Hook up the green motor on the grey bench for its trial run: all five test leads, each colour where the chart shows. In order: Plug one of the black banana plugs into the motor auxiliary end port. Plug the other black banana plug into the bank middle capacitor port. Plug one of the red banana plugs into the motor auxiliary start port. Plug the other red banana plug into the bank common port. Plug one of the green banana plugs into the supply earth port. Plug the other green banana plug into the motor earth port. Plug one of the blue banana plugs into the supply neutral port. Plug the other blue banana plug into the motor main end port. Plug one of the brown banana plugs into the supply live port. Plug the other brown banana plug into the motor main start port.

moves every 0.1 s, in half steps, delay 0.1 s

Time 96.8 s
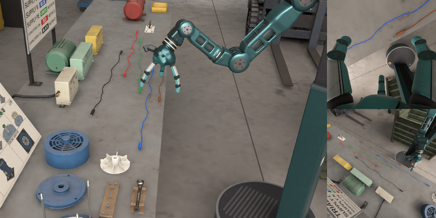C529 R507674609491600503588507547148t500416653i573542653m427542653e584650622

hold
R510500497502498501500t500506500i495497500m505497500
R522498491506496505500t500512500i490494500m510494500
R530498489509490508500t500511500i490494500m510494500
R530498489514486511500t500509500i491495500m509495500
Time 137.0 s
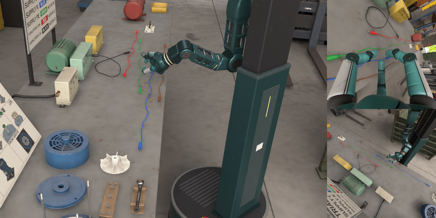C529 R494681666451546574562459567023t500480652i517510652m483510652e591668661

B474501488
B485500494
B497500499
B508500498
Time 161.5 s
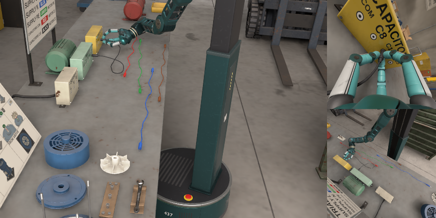C529 R424694784403524503491452588005t500488651i511507650m493504650e509652744

R478498500
R490498499
R498498498
R504498498
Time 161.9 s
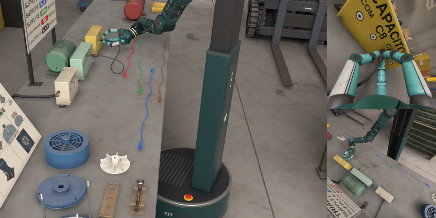C529 R425694784403524503491452587005t500487651i511507650m493504650e510652743

R506498498
hold
R504498498
hold
hold
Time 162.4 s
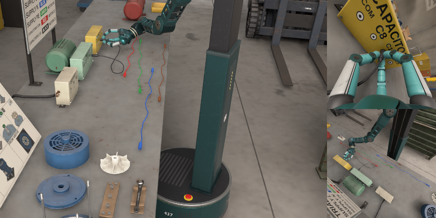C529 R425694784403524503491452587006t500487652i512507651m493504651e510653743

Rt500521488i476486483m522487482
R502498498t500510494i487493492m510494492
Rt500496500i501501500m494503500
Rt500492501i507504502m489507502
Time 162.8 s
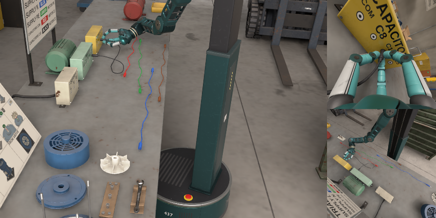C529 R425694784403524503491452587006t500487652i512507651m493504651e510653743

R502494498t500491501i508504502m488507502
R502490498
R504484500t500498500i502501501m497502501
R508476499t500501500
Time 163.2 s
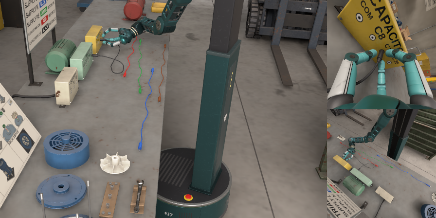C529 R425692784403524503491452587028t500477653i519511653m481511652e511653742

R516468495t500505499i495497498m506497498
R525462488t500502500i498499500m502499500
R527462466502498500500t500503499i495497498m505497498
R526466442502494500500t500500501i501501501m499501501
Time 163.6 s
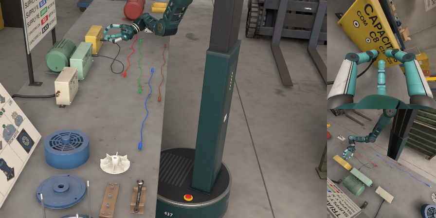C529 R429686783403524503491452587021t500481652i516509652m484509652e514656739

R518478420500492498500
R511490407500492496500i502501501m498501501
R507496401502490496500
R507500401502488496500
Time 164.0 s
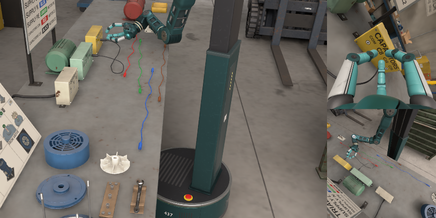C529 R433681767404527499486452586022t500481653i517510653m483510653e519663726

R507500403502486494500
R507500403503486492500
R505500403503484492500
R505500403501484492500
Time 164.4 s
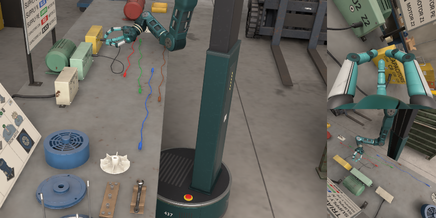C529 R435681742406533490474451583022t500481653i517510653m483510653e525667711

R507500403503482492500
R507498403504482494500
R509498403504482494500
R511500405504480494500
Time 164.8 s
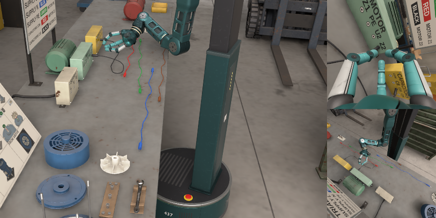C529 R436681720410539479461451578022t500481653i517510653m483510653e530668704

R517500406502478494500
R525500408502478496500
R535500411504478498500
R544500414504476498500
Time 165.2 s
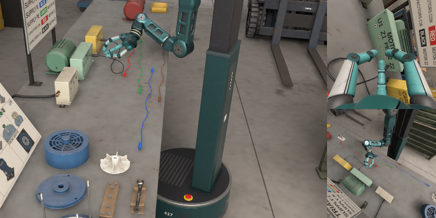C529 R440681702415543468449451571022t500481653i517510653m483510653e534668700

R548500416502474498500
R550500418500474500500
R550500418500472502500
R550500420500472502500
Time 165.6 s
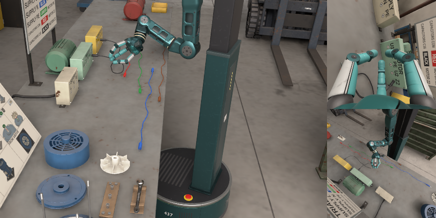C529 R450681682423545455436450559022t500481653i517510653m483510653e542667697

R550500420500472500500
R550500418500470500500
R550500418498470502500
R548500420498470502500
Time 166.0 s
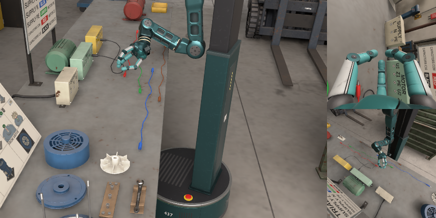C529 R463681661435544438425449542022t500481653i517510653m483510653e550666699

R550500418500468500500
R548500418500466498500
R546500418500464498500
R546500420500464498500
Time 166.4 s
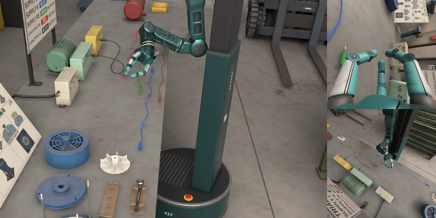C529 R475681643452544424417449522022t500481653i517510653m483510653e548667704

R542500425500468496500
R539500433502470496500
R532498443502476498500
R525498456502482498500
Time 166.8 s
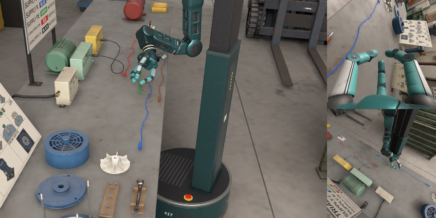C529 R484681628470546416413450504022t500481653i517510653m483510653e542667704

R514500475
hold
hold
hold
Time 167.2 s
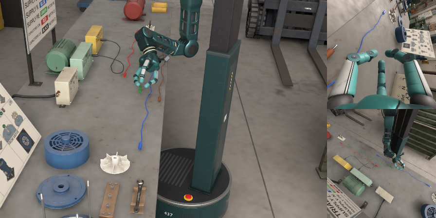C529 R487681622477547415413451497022t500481653i517510653m483510653e539668703

hold
hold
B495500495
B486500487
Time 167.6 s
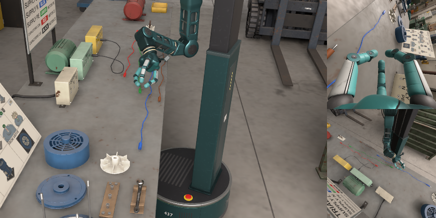C529 R487681622477547415413451497022t500481653i517510653m483510653e539668703

B476501476
B467501465
B459502458
B452502451
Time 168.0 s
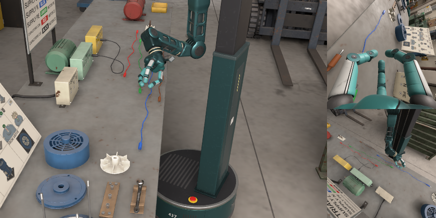C529 R494681622470547417413451505022t500481653i517510653m483510653e552668698

R500500500 B445503445
B439504440
B435504438
B432505437
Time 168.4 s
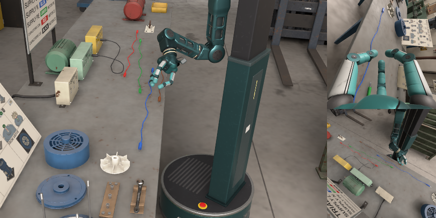C529 R506681622456547423415451520022t500481653i517510653m483510653e577668686

B432505436
B433505437
B435505440
B438504444
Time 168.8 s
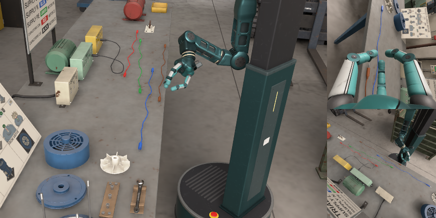C529 R518681619443547432420451534022t500481653i517510653m483510653e596668673

B443504450
B448503454
B456503461
B464502469
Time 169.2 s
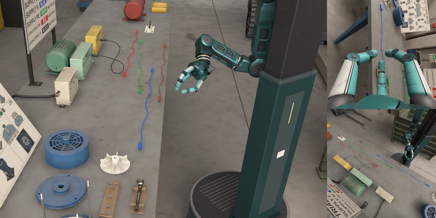C529 R530681613432547443427451547022t500481653i517510653m483510653e618668650

B473502478
B482501486
R499500501 B493501494
B502501497
